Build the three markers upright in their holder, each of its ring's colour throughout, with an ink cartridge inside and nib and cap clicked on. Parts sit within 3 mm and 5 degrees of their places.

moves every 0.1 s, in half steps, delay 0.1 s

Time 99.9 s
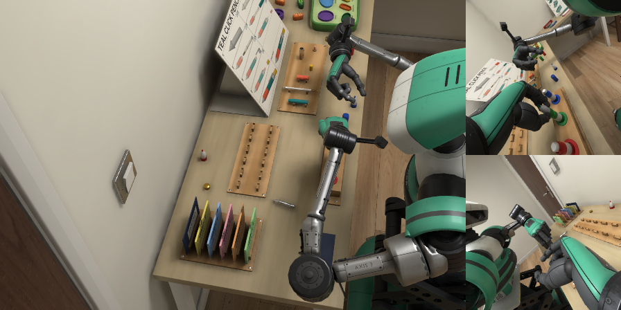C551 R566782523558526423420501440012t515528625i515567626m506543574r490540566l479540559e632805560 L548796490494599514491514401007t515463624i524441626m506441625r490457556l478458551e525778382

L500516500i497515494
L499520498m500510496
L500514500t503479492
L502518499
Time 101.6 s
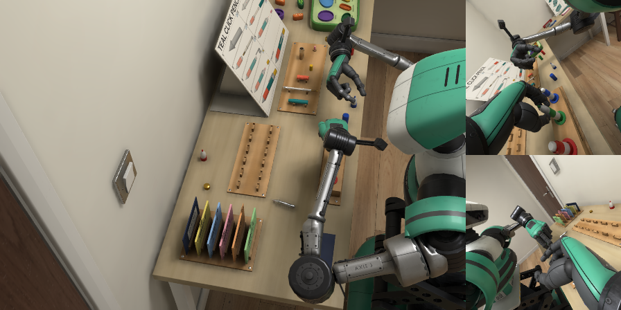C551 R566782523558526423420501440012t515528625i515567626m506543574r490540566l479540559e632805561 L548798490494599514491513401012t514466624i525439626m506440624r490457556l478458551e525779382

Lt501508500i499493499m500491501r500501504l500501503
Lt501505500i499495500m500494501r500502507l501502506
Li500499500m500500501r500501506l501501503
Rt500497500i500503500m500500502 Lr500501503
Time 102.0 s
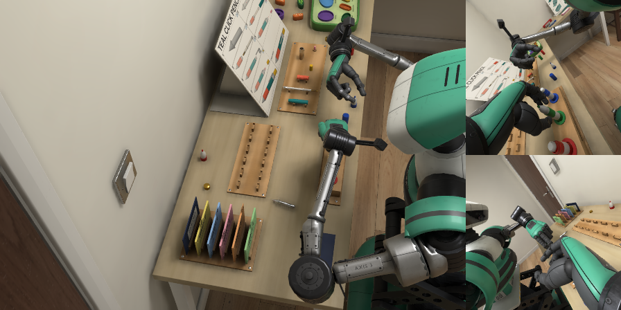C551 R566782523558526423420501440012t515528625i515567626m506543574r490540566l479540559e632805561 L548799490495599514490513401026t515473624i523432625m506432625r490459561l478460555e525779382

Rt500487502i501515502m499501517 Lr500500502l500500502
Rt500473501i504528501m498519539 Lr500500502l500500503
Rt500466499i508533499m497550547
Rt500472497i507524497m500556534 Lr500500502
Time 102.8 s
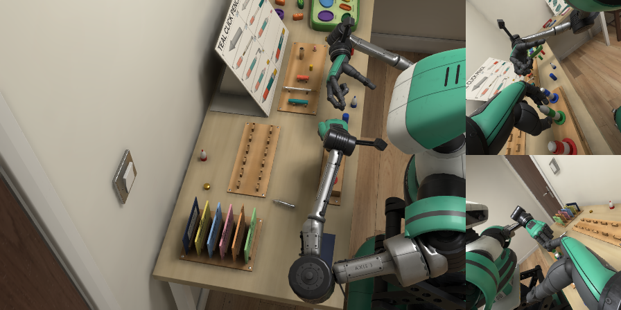C551 R566782523558526423420501440096t515488623i523604625m506605625r490540566l479540559e632805561 L548799490495599514490513401025t515473624i524433625m506434625r490459566l478460559e525779382

Rm500501500
hold
Rt500508501i500497500m500496500 L500498500
R501500504503498503500t500514501i500492500m500490500 L500492500
R503500510507498509500t500516501i500490500m500488500 L499482498
R505500517512496513500t500513500m500488500 L498470499
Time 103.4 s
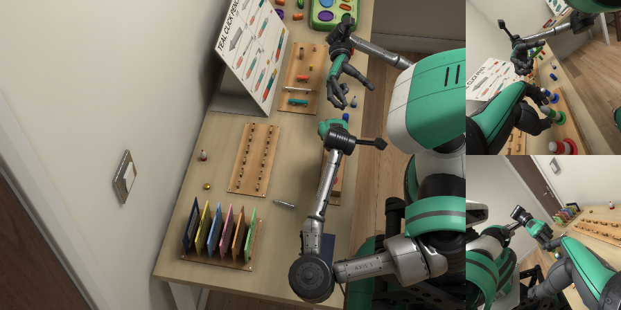C551 R566782523558527424421500439085t515498624i523597627m507600625r490540566l479540559e632805561 L548798490495599514490513401025t515473624i524433625m506434625r490459566l479461560e525779382

R507500525518492520500t500513500i500492499m500488500 L492464500501500502500
R507502531522490525500t500515500i500489500m500488500 L476464503499500504500
R508506535525490528500t500515500i500488500m500488500e497472518 L456470506498502507500
R508510535525488528500i500488500m500488500e506466521 L432482509499504511500
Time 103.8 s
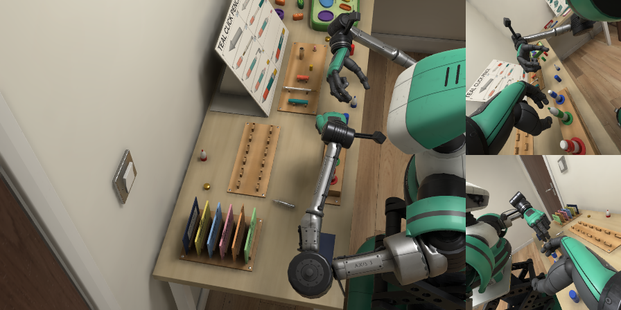C551 R567783529557545431424497435055t515515624i523585625m506585625r490540566l479540559e630803562 L545791491493599514490513401025t515473624i524433625m506434625r490459566l479461560e524775383

R510512535527488530500t500502500i500488500m500488500e512460521 L413494510499504513500
R509514533527488530500t500501500i500495500m500495500e518462518 L401506511500504515500
R507514531527490530500t500501500i500495500m500495500e523460514 L394508513499506517500
R509518531525488530500t500503500i500499500m500499500e524466510 L396512513499506517500
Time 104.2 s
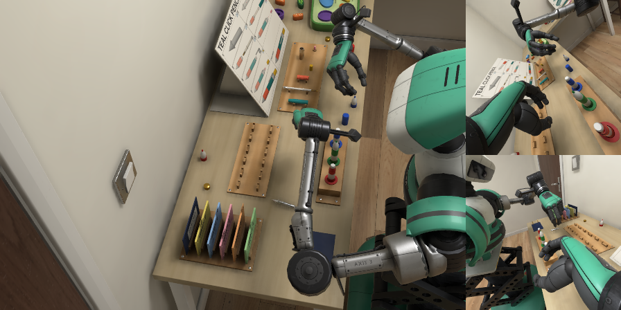C551 R569787537550567445430494429037t515521624i523573626m506573625r490540566l479540559e632796566 L527790493485598513486511402025t515473624i524433625m506434625r490459566l479461560e524773384

R510520528525488530500t500508499i500496499m500496499r500501498l500500498e521480502 L396514513499506517500
R510522528527488530500t500501500i500499500m500499500r500500501l500499500e522488498 L396516513499506517500
R510522526527490528500t500505499i500496499m500496499r500500499e528488496 L396518513499506517500
R509526524525490528500t500497501i500500501m500501501r500500501e532486495 L395520511500504516500
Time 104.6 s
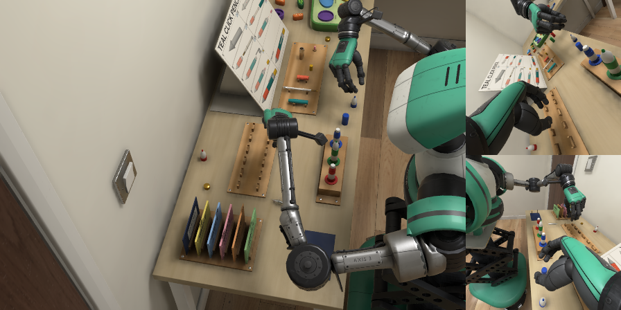C551 R570792543537585463437493422030t515526624i523571625m506570625r490540565l479539558e637791567 L505793495475596512480507402025t515473624i524433625m506434625r490459566l479461560e524773387

R508528523525488530500l500500501e535492490 L397524512500504516500
R508530523527488530500e529510484 L397526512499504519500
R510530520527490530500e534510480 L399530512499506519500
R509534518525490528500e535512478 L399536512499506517500
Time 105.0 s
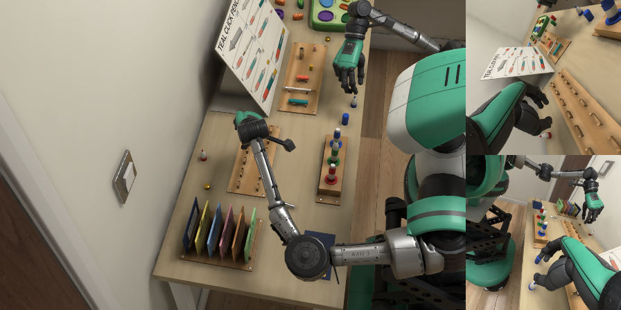C551 R571798549520596481445495417032t515523625i523571626m506571626r490540566l479539560e643790565 L484797497464593512476504403025t515473624i524433625m506434625r490459566l479461560e523773392

R508536514524490526500e534518474 L403538511499506517500
R505534511519492522500 L416538511498504515500
R507530509515494517500 L430534509500504515500
R504522505509496510500 L450528506501502510500
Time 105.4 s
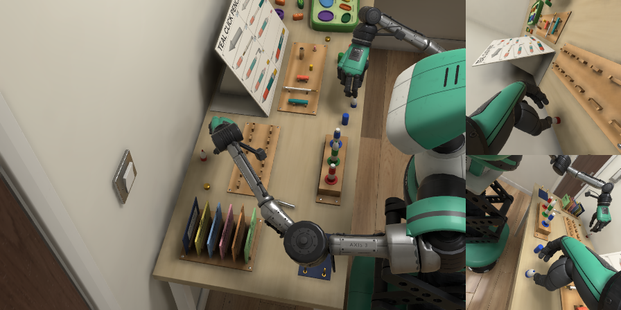C551 R572805552504600496451499413032t515523625i523571626m506571626r490540566l479539560e650794560 L466805499456589513472500404025t515473624i524433625m506434625r490459566l479461560e524774402

R502516501506496507500 L468518503500502508500
L486508502
R502502499500500500500
hold
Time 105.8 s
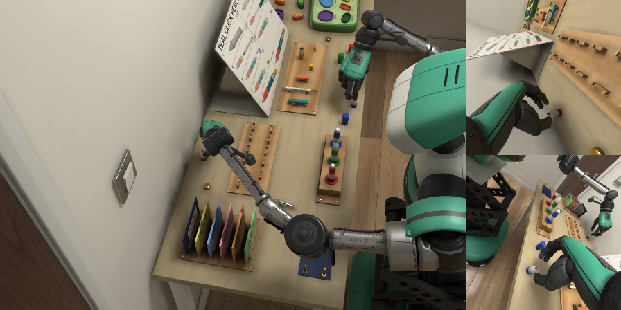C551 R572808553500600500452500412032t515523625i523571626m506571626r490540566l479539560e652796557 L460808500452587513470498405025t515473624i524433625m506434625r490459566l479461560e524775407

hold
R500502500t500502500i500497500m500499500
R500520500t500507500i500493500m500494500
R501538502
R502546501t500506499i500493499m500494499
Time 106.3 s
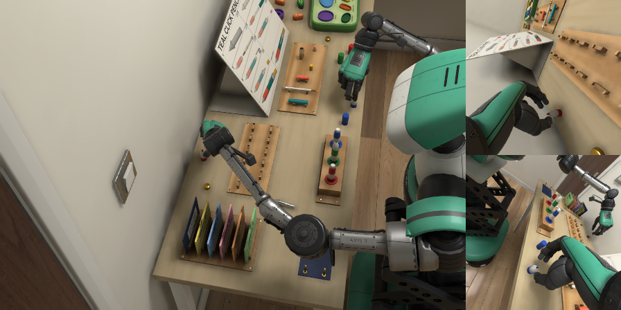C551 R572811553500600500452500412025t515527625i523566626m506568626r490540566l479539560e652797557 L460808500452587513470498405025t515473624i524433625m506434625r490459566l479461560e524775406

R502540499t500506499i500493499m500494499
R500528500t500505500i500494500m500495500
R500516500i500495500m500496500
Rt500504500m500496500
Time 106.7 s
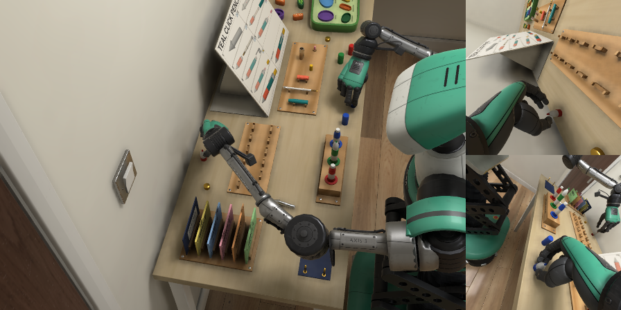C551 R572818553500600500452500412012t515533625i523559626m506561625r490540566l479539560e654799554 L460808500452587513470498405025t515473624i524433625m506434625r490459566l479461560e524775406

Rt500502499m500499499
R500500500t501508498i500497499m500497499r500500499l500500499 L500500500
Rt501514496i499494498m499495498r500500497l501500497
Rt501516494i499492497m499493497
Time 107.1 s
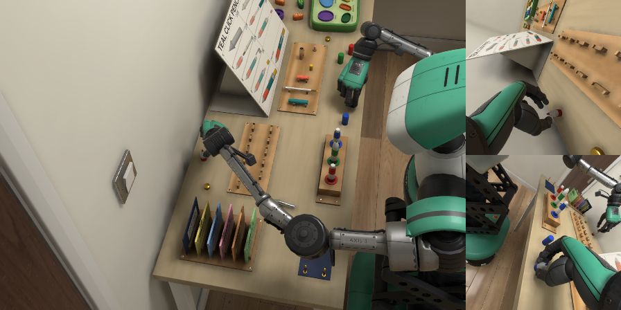C551 R572818553500600500452500412010t515534625i524557626m507560625r490540565l478539559e655799554 L460808500452587513470498405025t515473624i524433625m506434625r490459566l479461560e524775406

Rr500500497l501501497
Rt501515495i498492497m500491496r500500497l501501497
Rm500490496
Rr500500497l500500498
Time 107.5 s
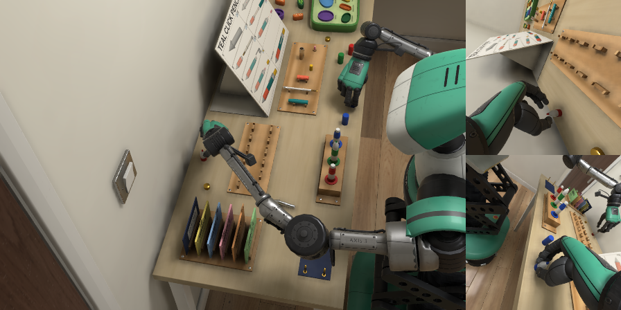C551 R572818553500600500452500412007t515536624i524556625m506561625r490540561l479540555e655799554 L460808500452587513470498405025t515473624i524433625m506434625r490459566l479461560e524775406

Rt501514495r500500497l500500498
hold
R500496500r500501498l500501498
R500490500
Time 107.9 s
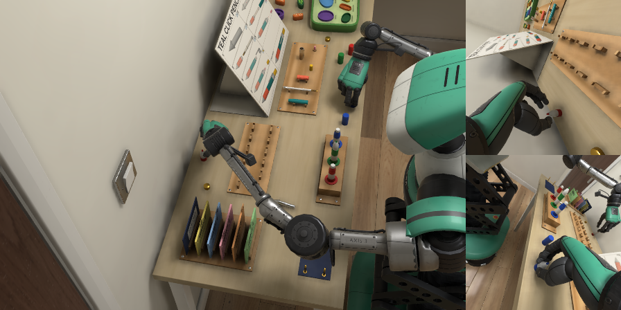C551 R572818553500600500452500412007t515536624i524556625m506560625r491540558l479540553e655799554 L460808500452587513470498405025t515473624i524433625m506434625r490459566l479461560e524775406

R499476498
R498462492500498500500r499501499l500501499
R493446481499494502500
R486434466499488502500
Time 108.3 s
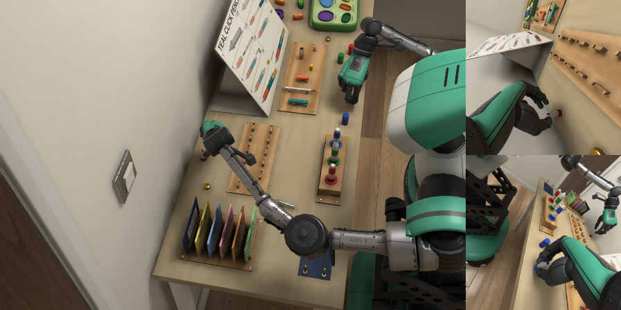C551 R572813552500600500453500412007t515536624i524556625m506560625r490541557l479541552e653798555 L460808500452587513470498405025t515473624i524433625m506434625r490459566l479461560e524775407

R480430450497484503500r500501499e469466538
R475432432496480501500e461458544
R469438419497478503500e454454544
R464444410497476503500
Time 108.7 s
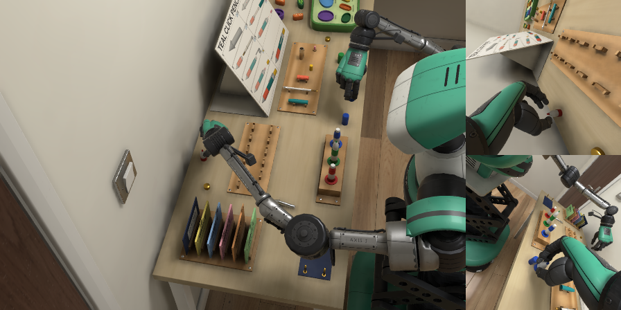C551 R567799541499600498464498407007t515536624i524556625m506560625r490542556l478542551e647792562 L460808500452587513470498405025t515473624i524433625m506434625r490459566l479461560e524775407

R461452405495476504500
R462462401495476504500
R463472405495476505500
R465482412495478505500
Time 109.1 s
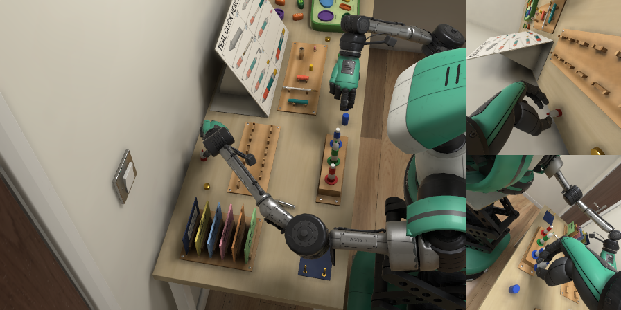C551 R560790522497600496480496402007t515536624i524556625m506560625r490542556l478542551e635780572 L460808500452587513470498404025t515473624i524433625m506434625r490459566l479461560e525775407

R469494428495484504500
R477504446495488504500
R486510466497492503500
R494512485
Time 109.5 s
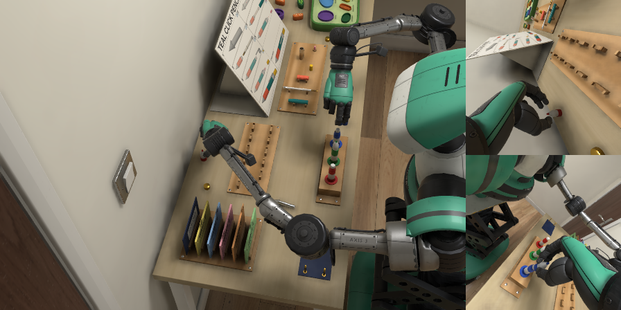C551 R554789509496600493491493401007t515536624i524556625m506560625r490542556l478542551e626764576 L460808500452587513470498405025t515473624i524433625m506434625r490459566l479461560e525775407

R497510497
hold
R500500500
hold
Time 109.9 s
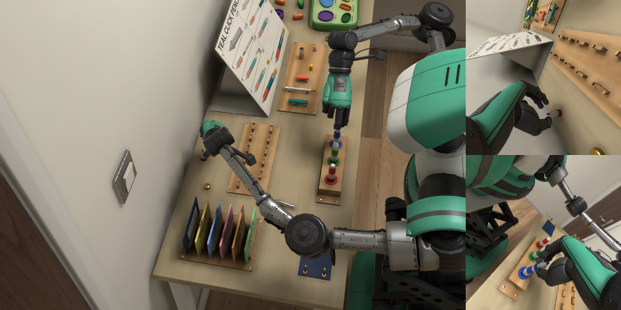C551 R554791508496600493492492401007t515536624i524556625m506560625r490542556l478542551e625763576 L460808500452587513470498405025t515473624i524433625m506434625r490459566l479461560e525775407

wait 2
R500500500
R500504500498500501500
R499508498
R501510498499500502500
R502512499
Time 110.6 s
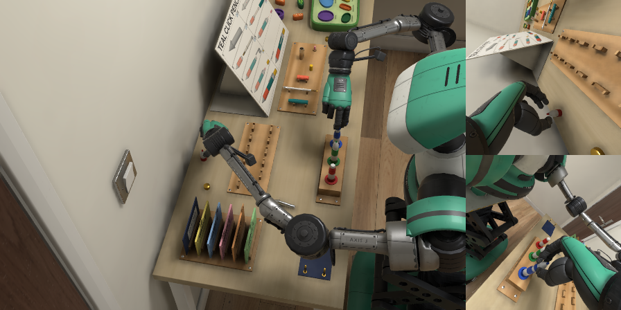C551 R554792507495600492492492401007t515536624i524556625m506560625r490542556l478542551e625764576 L460808500452587513470498405025t515473624i524433625m506434625r490459566l479461560e525775407

R502512499
R500512500
R500512500
R500512500t500514496m500489495r500501499
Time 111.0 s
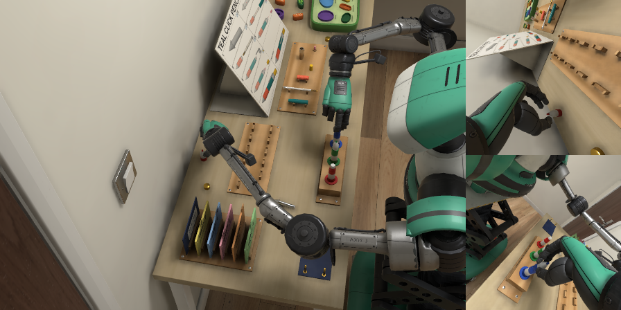C551 R554794507494600492492491401007t515536624i524556625m506560625r490542556l478542551e626765576 L460808500452587513470498405025t515473624i524433625m506434625r490459566l479461560e525775407

R500510500
R500510500
R500512500
Rt501515494i499494498m499491495
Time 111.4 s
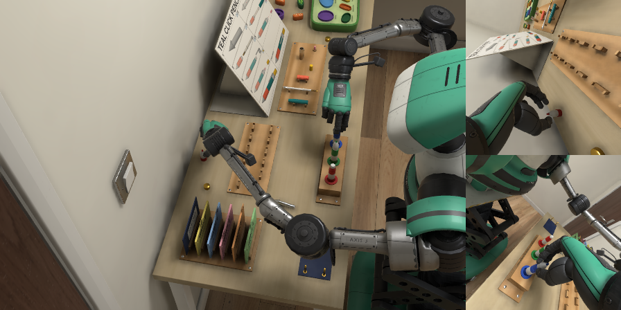C551 R554797507494600492492491401007t515535625i523555625m506559625r490543556l478542551e626766576 L460808500452587513470498405025t515473624i524433625m506434625r490459566l479461560e525775407

hold
R500502500
hold
hold
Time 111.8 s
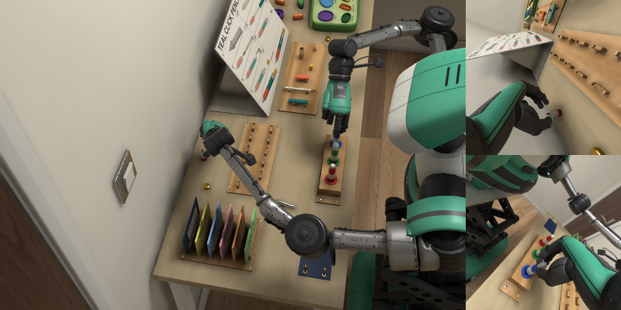C551 R554798507494600492492491401006t515536624i524555625m505559624r490543556l478542551e626766576 L460808500452587513470498405025t515473624i524433625m506434625r490459566l479461560e525775407

R500504500t501519493i498492497m500488495
R500508500t501521492i498491496
R500514500
R500516500
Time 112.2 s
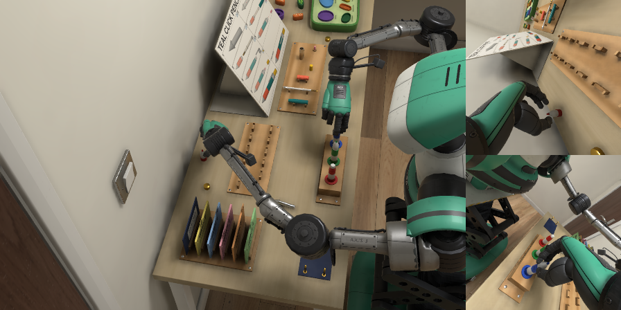C551 R554798507494599492492491401006t515536624i524555625m506559624r490543556l478542551e626766576 L460808500452587513470498405025t515473624i524433625m506434625r490459566l479461560e525775407

R501518502
R501518502t503522492i498491497m500490497
R501520502
R501520502501500498500
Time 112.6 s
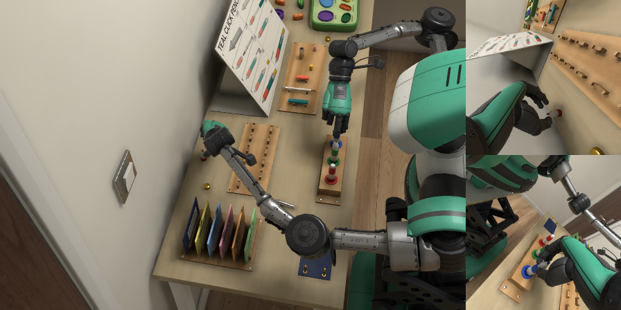C551 R554798507494599491492491401006t515536624i524554624m506559624r490543556l478542551e627767575 L460808500452587514470499405025t515473624i524433625m506434625r490459566l479461560e525775407

hold
hold
R501520502
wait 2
R501508502t501514495i498495498m500494498
